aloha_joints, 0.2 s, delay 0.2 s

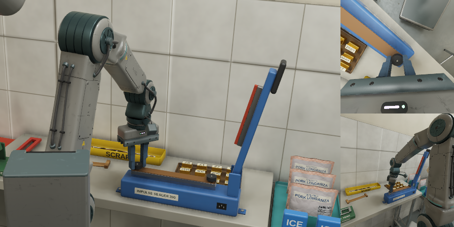R joints 38 9 10 123 -2 48 128, 391 -186 941, 0 0 -100, -42 91 0, 26. Torso joints 449. Base. Camera -885 -93 1602, 92 -13 -36, -12 -99 5
[0.670, 0.152, 0.171, 2.151, -0.035, 0.842, 2.233, 0.24, 0.449, 0.000, 0.000, 0.000]

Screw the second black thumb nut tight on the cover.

[0.635, 0.150, 0.132, 2.150, -0.026, 0.845, 2.518, 0.00, 0.449, 0.000, 0.000, 0.000]
